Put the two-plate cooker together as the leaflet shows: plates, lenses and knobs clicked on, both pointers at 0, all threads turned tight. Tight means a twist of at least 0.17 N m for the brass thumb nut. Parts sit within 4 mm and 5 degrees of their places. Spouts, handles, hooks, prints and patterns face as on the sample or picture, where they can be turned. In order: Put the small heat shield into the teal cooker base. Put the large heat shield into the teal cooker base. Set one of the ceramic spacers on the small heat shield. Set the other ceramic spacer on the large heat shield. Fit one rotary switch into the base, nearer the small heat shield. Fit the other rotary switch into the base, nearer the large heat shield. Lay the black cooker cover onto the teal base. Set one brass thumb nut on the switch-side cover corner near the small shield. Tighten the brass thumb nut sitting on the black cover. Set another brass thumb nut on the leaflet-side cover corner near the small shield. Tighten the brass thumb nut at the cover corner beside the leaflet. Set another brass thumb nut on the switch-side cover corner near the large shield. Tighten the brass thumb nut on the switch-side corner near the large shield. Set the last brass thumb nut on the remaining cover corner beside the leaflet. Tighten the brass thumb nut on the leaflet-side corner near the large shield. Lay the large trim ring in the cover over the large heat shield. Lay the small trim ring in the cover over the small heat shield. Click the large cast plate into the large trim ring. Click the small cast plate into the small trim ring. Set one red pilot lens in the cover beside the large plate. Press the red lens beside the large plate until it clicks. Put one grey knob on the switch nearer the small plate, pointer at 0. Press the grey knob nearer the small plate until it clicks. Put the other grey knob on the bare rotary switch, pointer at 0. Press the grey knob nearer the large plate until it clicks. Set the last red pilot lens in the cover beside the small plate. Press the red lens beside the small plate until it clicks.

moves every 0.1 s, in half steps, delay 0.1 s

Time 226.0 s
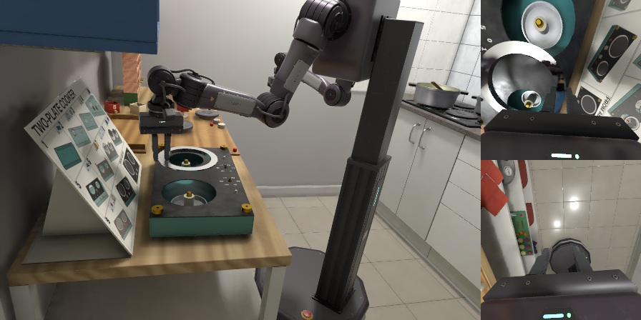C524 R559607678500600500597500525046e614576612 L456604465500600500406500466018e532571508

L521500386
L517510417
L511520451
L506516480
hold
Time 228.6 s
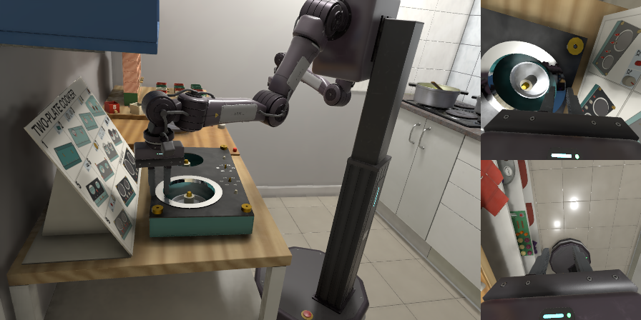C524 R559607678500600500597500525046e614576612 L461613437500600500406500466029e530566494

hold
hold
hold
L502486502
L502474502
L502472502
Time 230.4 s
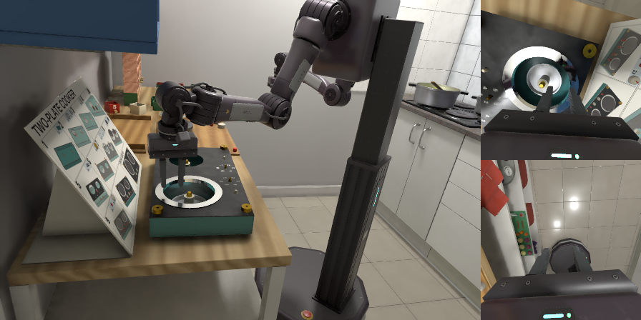C524 R559607678500600500597500525046e614576612 L473607440500600500406500466031e537572502

L557500512
L532500506
hold
hold
L502498500
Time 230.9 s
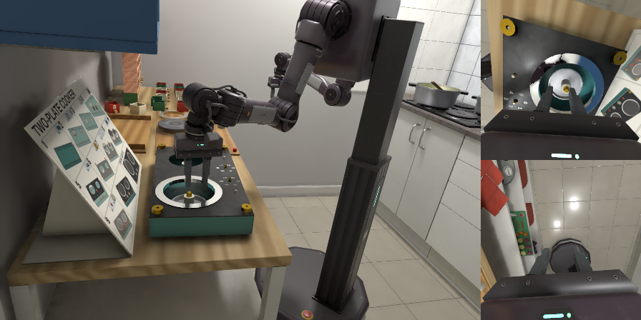C524 R559607678500600500597500525046e614576612 L483607442500600500406500466031e541574507

B501500499
B508498491
B519494477
B531491462
B538489454
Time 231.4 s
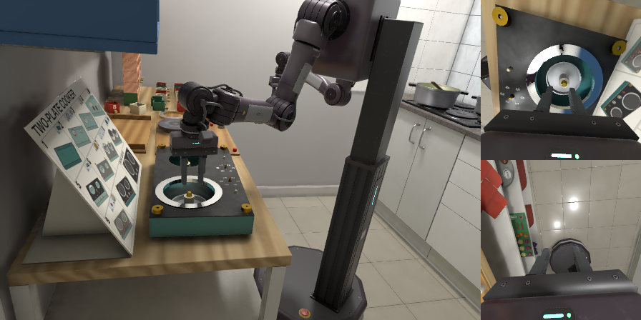C524 R561606682500600500598500522046e613576615 L478607447500600501405500469031e537574512

B539488453
B534489459
B524493471
B510497488
hold
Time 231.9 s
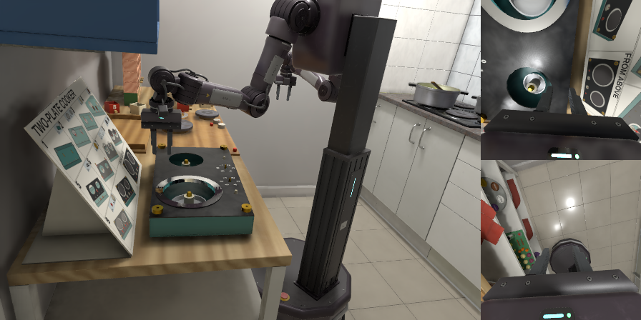C524 R570608707500600499600500506046e612576630 L451607489501600500401501485031e521574540

hold
hold
hold
hold
hold
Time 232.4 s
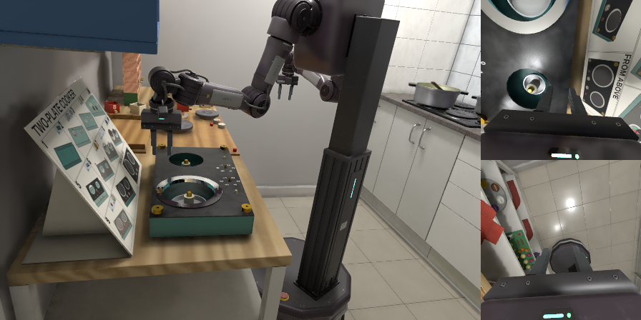C524 R571607705500600500600500506046e613576630 L452607486500600501401500485031e521574540

hold
hold
hold
L501498524500504500505
L498498555500508500500
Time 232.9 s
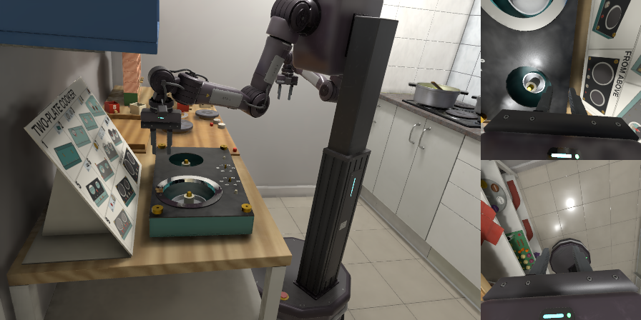C524 R571607705500600500600500506046e613576630 L452607487500600500401501485031e520574540

L498498586500512500500
L498498606500514500500
L495498615500514500500
L492498618500514500500
L488500620500516500500
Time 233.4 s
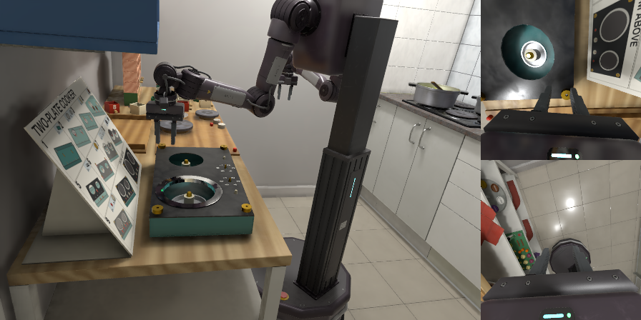C524 R571607706500600500600500506046e613576630 L451607511501600500400501496036e527576550

L488500620502516502500
L490498620502516502500
L492498622502516500500
L499498622500516500500
L505500621500516500500
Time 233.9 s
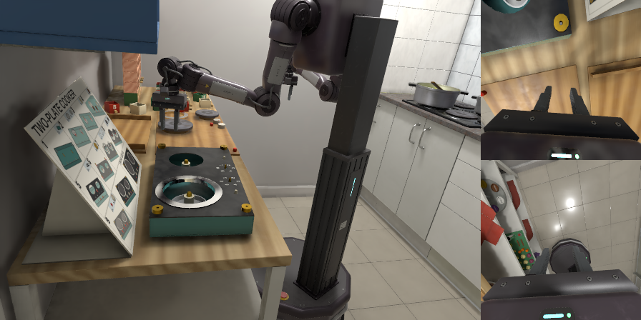C524 R571607706500600500600500506046e613576630 L447607545500600500401500511036e532576557

L506498619502516500500
L504498619502516500500
L500498620502516502500
L498498620502516502500
L498498620500516500500
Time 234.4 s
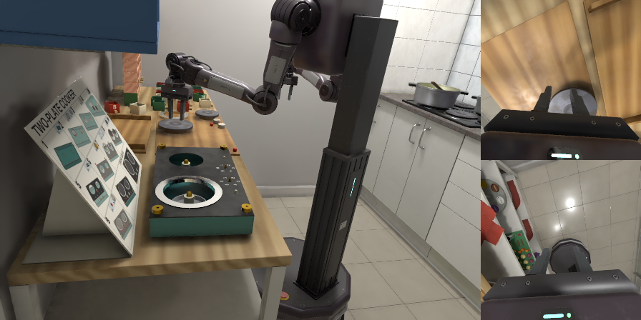C524 R571607706500600500600500506046e613576630 L448607579500600500404500526036e532576560

L496498621500516500500
L494500619502516500500
L494498619502516500500
L496498621502516502500
L498500618502516502500
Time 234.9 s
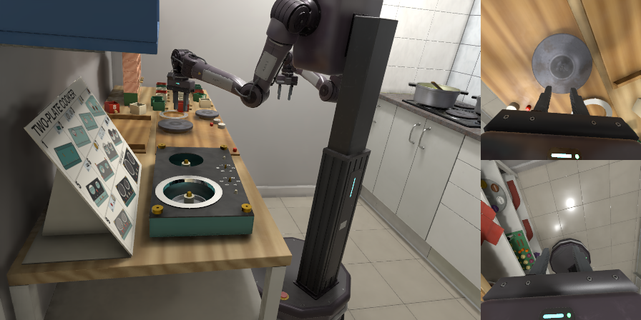C524 R571607706500600500600500506046e613576630 L446607613501600499409501541036e521571568

L496510609502514500500
L497522590500512500500
L498536553502508502500
L499540518
L502524502
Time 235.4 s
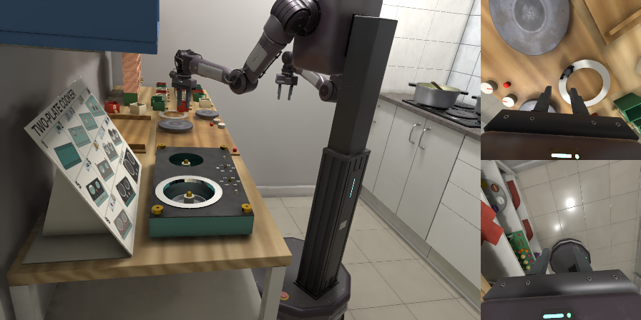C524 R571607706500600500600500506046e613576630 L445612639500600499414501552036e511564578

L502506498500500500500
L502500498
hold
hold
hold
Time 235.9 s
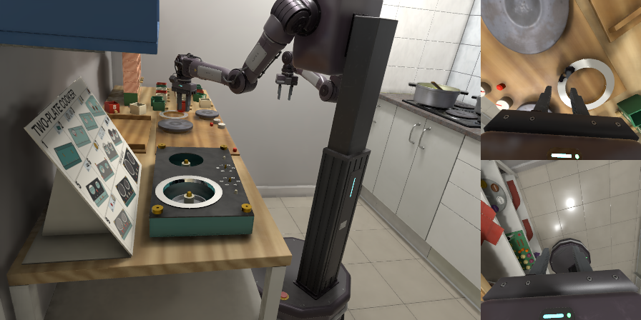C524 R571607706500600500600500506046e613576630 L445616640500600499415500552036e510563577

hold
L501498496
hold
hold
hold
L500518502
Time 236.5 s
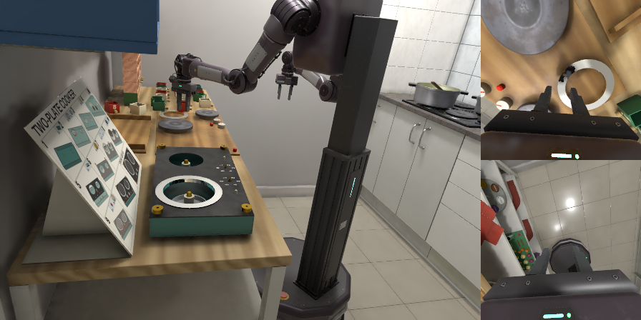C524 R571607706500600500600500506046e613576630 L445616639500600500415500552036e510563577

L501538504
L503542504
L502532502
L502518500
hold
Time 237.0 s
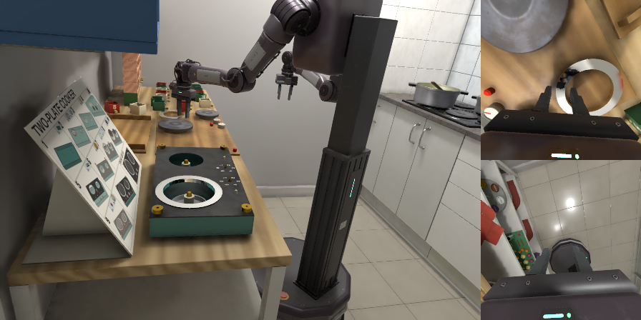C524 R571607706500600500600500506046e613576630 L445624640500600499415501552036e509563577

hold
L502498498500500500472
hold
hold
hold
hold
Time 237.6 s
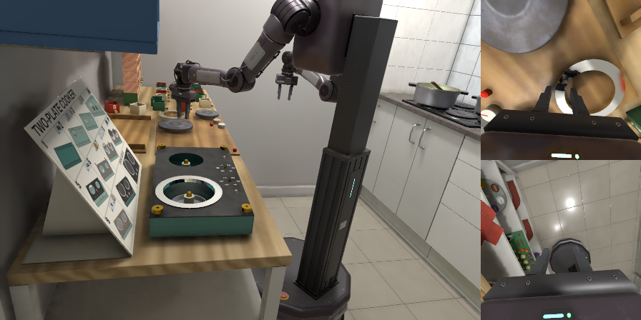C524 R571607706500600500600500506046e613576630 L445625640500600499415501552036e508563577

hold
hold
hold
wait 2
L504472497
L504444497
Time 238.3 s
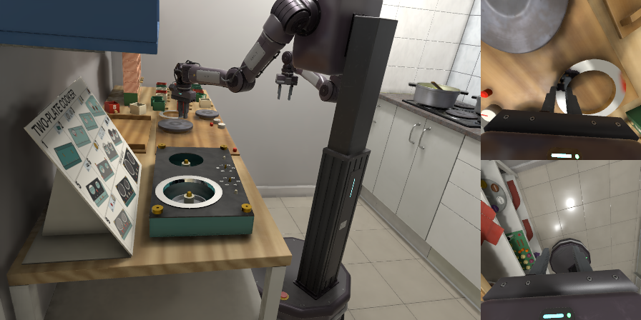C524 R571607706500600500600500506046e613576630 L445625640500600499415501552019e508563577

L502422498
L504414489
L513428451500502500500
L524452410500504500500
L529476383500504500500
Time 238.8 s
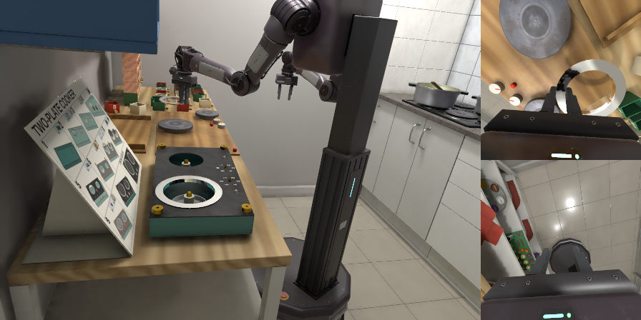C524 R571607706500600499600500506046e613576630 L447605633500600500415500553019e513565577

L529492374500504500500
L529502372500504498500
L527502373498504498500
L519502372498504500500
L507500373500506500500
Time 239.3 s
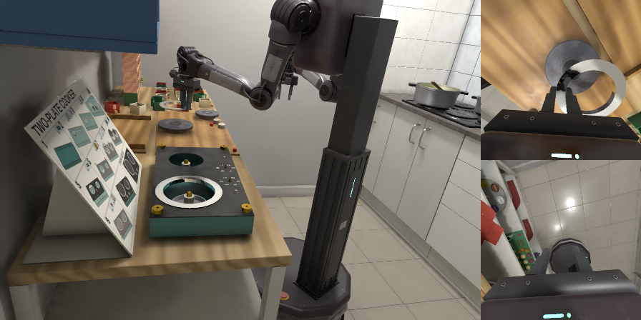C524 R571607705500600500600500506046e613576630 L454603599500600500417500556019e531574568

L488500374
L475500377498504500500
L470500373498504500500
L476500372500504500500
L487498374500504500500
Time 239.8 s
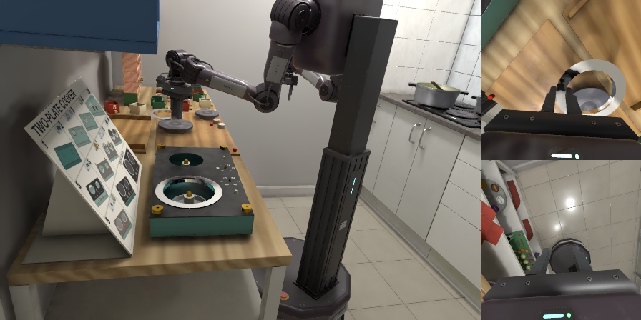C524 R571607706500600500600500506046e613576630 L449604565501600500419500559019e533575565

L496498372498504500500
L505498373498504502500
L513496373
L523496376498502500500
L532498378498504500500
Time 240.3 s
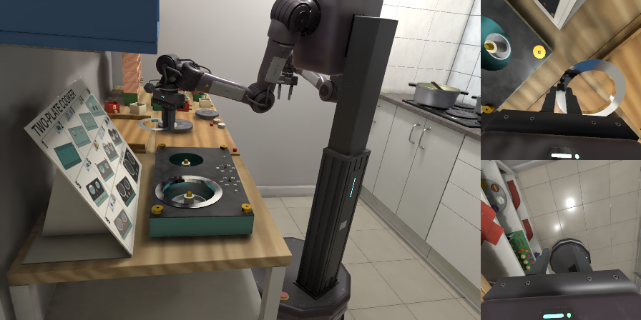C524 R571607705500600500600500506046e613576630 L449603529500600500421500562019e527575561

L542498378500504500500
L551498383500504500500
L563498390
L577498400498502500500
L591498420498504500500
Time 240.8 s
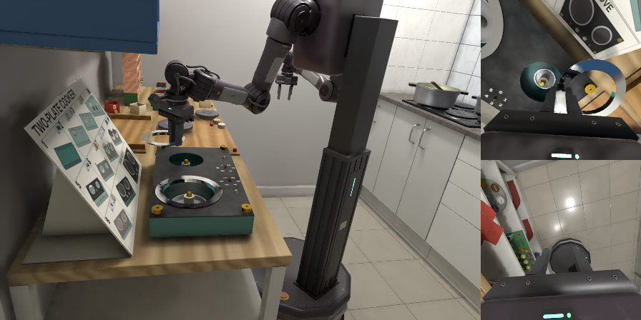C524 R571607705500600500600500506046e613576630 L462604497500600501423499564019e523574555

L594502438
L574514462500502498500
L545524479500502498500
L521518492
hold
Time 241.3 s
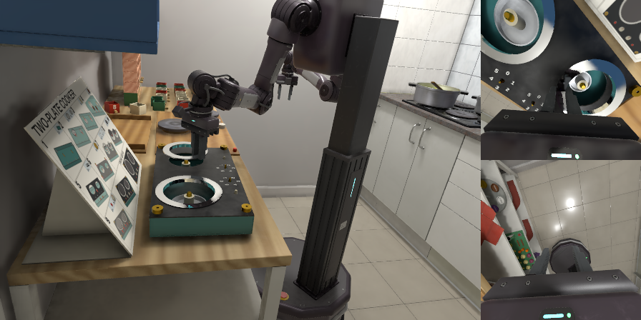C524 R571607705500600500600500506046e613576630 L480607485500600500425500566019e525575555

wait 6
L502498502
hold
hold
hold
L505504493497500496500
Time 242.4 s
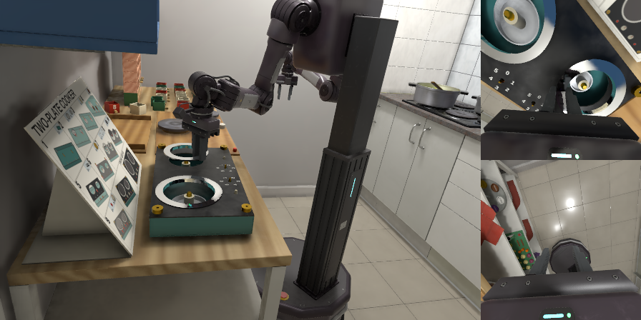C524 R571607705500600500600500506046e613576630 L480608485500600500425500566019e526575555

L510508488495500493500
L508510490495500495500
L506510497498500498500
L502508502
L499506504
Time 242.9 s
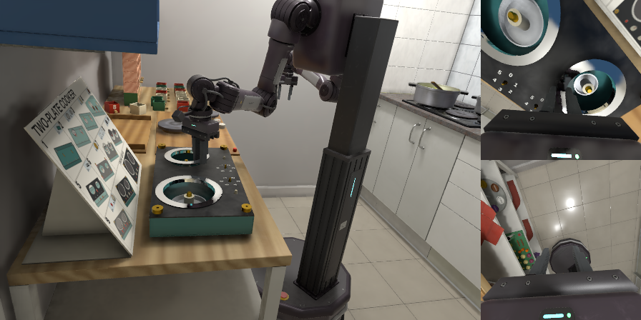C524 R571607705500600500600500506046e613576630 L481610483504600497425505566019e529576552

L497506505
L498506502503500504500
L500508500505500507500
L502508500506500509500
hold
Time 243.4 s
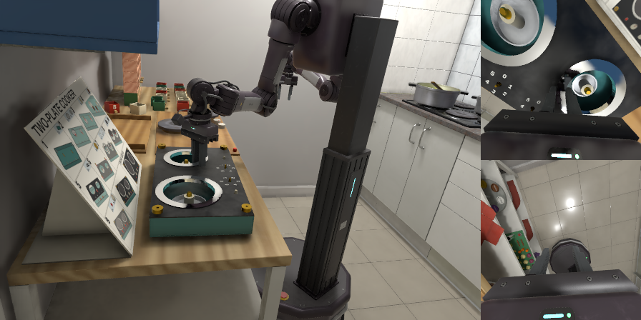C524 R571607705500600500600500506046e613576630 L480613484502600499425502566019e529576553

L502498502
hold
hold
L502498500502500500512
hold
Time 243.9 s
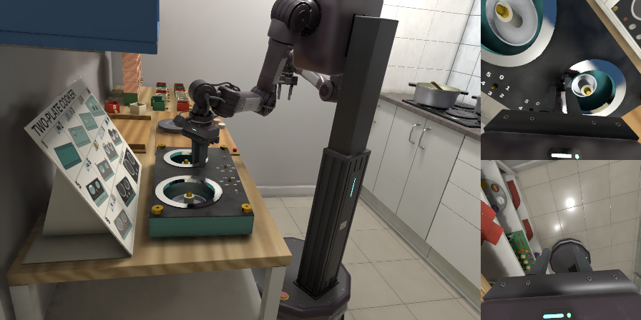C524 R571607705500600500600500506046e613576630 L481613484500600500425500566019e528576554

hold
hold
hold
hold
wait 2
L502486500
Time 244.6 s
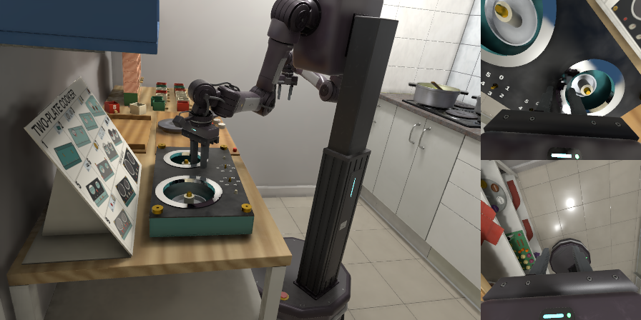C524 R571607705500600500600500506046e613576630 L480613484500600501425500566031e528576554

L502474500
L502470500
L504474499
hold
L502494500
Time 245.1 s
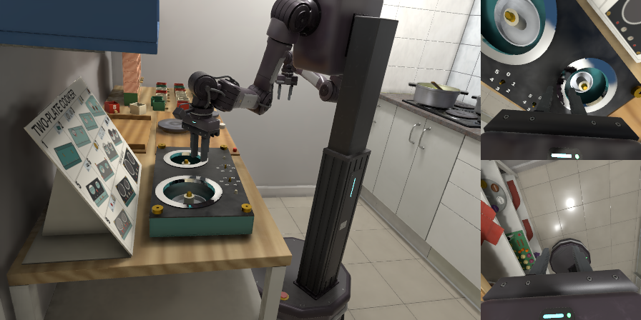C524 R571607705500600500600500506046e613576630 L480607484500600501425500566031e525575555

hold
hold
hold
L504500499 B500500506
B501499517
B502498530
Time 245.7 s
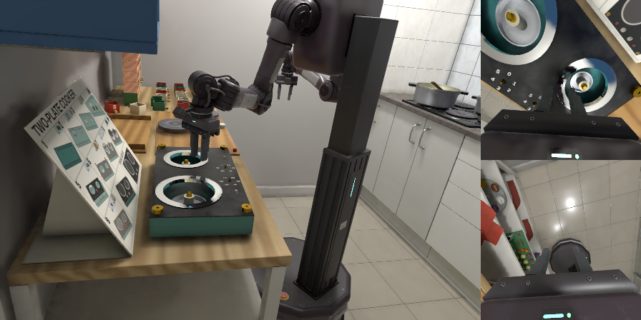C524 R570607705500600500600500506046e612576630 L481607483500600501424500565031e525575554

B502497541
B503497551
B503496559
B503496566
B504496571
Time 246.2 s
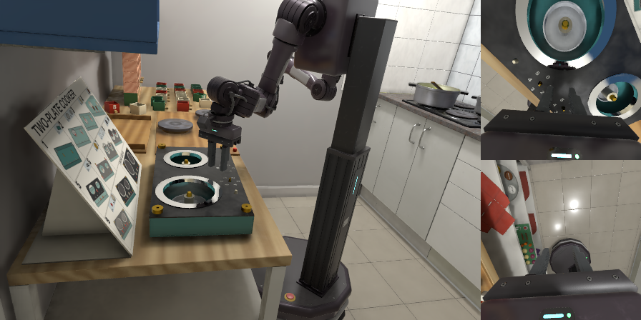C524 R548607701500600500597500523046e602576634 L498607467500600501415500552031e529575544

B504495574
B504495576
B504496575
B504496571
B503496565
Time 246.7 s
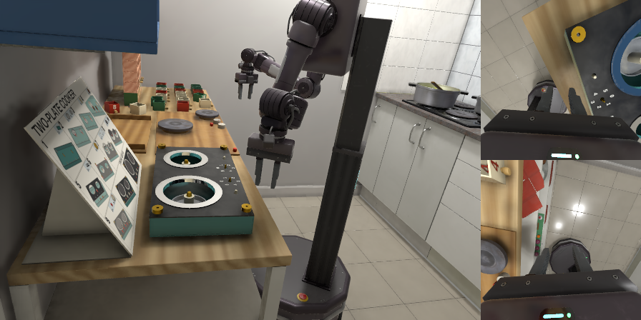C524 R514607686500600500587500550046e585576637 L532607447500600501403500526031e540575530

B503496559
B503497551
B502497541
B501498531
B501499519
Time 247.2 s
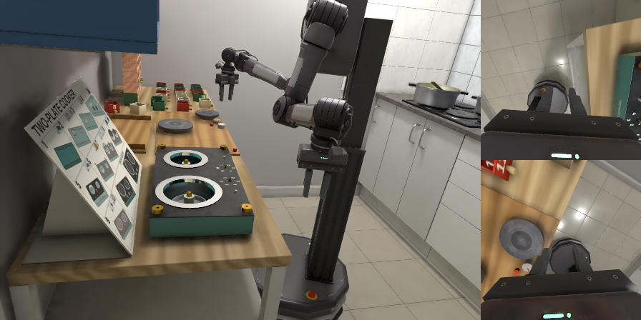C524 R492607668501600500574500567046e572576635 L560607439500600501400500505031e550575521

hold
hold
hold
hold
L502498502
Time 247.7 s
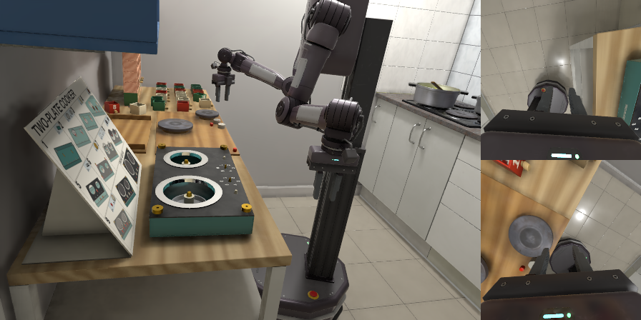C524 R489607665500600500572500569046e570576635 L564607438500600501400500501031e552575520

hold
hold
R487500484500510500469 L479498488500500500484
R467500465500524500500 L452498474
R445498445500538500500 L422498462500502500500
R429498428500548500500 L396500454
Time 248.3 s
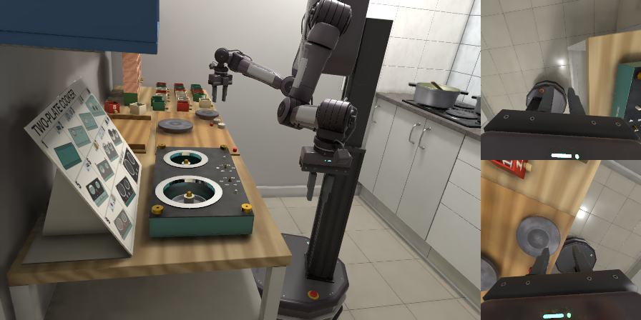C524 R484607660501600500580500560046e568575636 L557607434500600501400500501020e553575518

R422500419500548500500 L383500461500502500500
R421500415500546502500 L377498476
R421498415500548502500 L376496499498502502500
R421498417498550502500 L378496521498502502500
R424498421498550502500 L382496543498502502500
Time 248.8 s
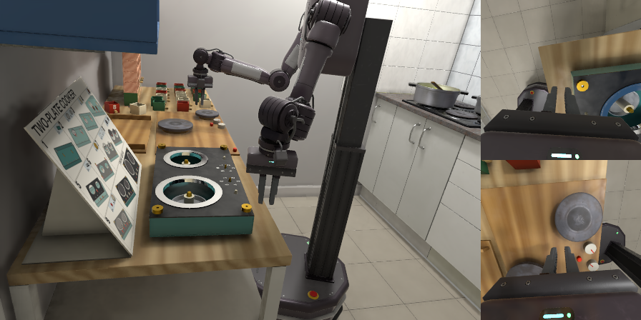C524 R462607637501600501598499518015e552570638 L523607428500600501400500503015e551573509

R429500428498546500500 L387496560
R452508448500532500500 L396498575500502502500
R474512468500518502500 L401498582
R492508487 L409496590
R500500498 L416496595500502502500
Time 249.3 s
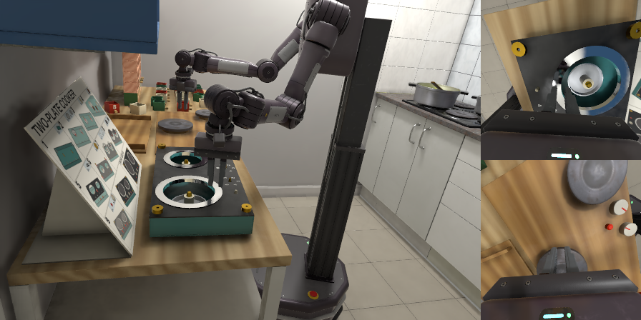C524 R447610622501600501599499486015e537560633 L493607446500600501400500505015e547572513

L421496600
L424498604500502500500
L431498609
L440498613
L448498616500502502500
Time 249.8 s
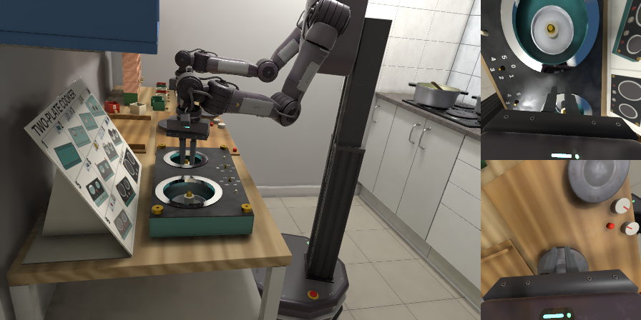C524 R447610622500600500599500487015e537560633 L472607475500600500400500506015e545573521

L454498621
L462496623
L468498624500502500500
L477498626
L486498629502504500500
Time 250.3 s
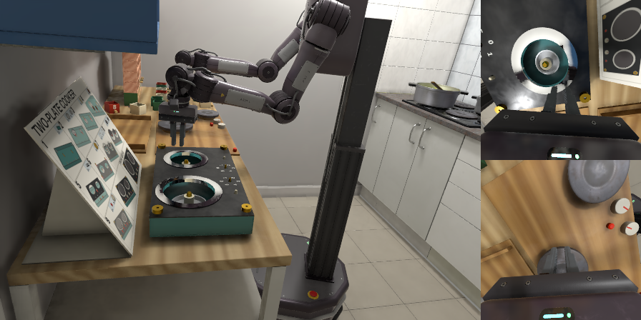C524 R447610622500600500599500487015e537560633 L460607509500600500400500508015e545573529

L493498627
L500498628500502502500
L504496629500504502500
L502496628
L478498622502502500500
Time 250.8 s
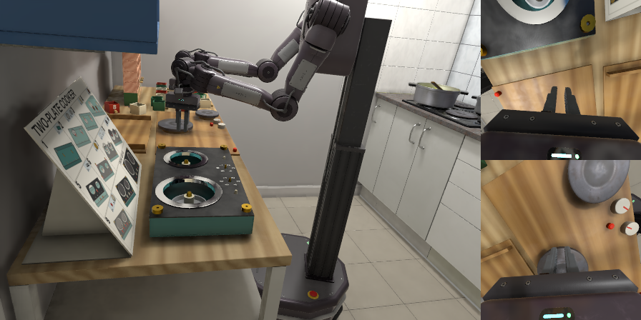C524 R447610622500600500599500487015e537560633 L459606545500600500401500511015e546573536

L450498615502504500500
L434498602
L430500591500502500500
L445506565
L465512539
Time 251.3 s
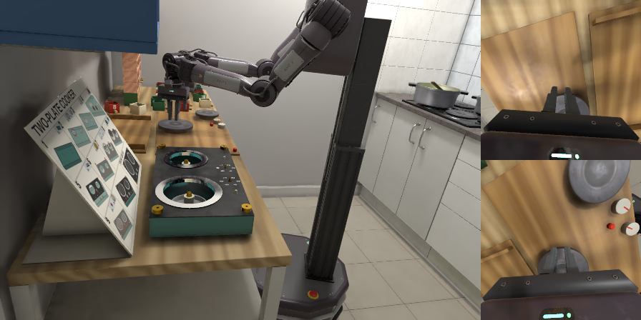C524 R447610622500600500599500487015e537560633 L444607574501600500401501513015e530564542

L485510517
hold
hold
L502498498500502502500
hold
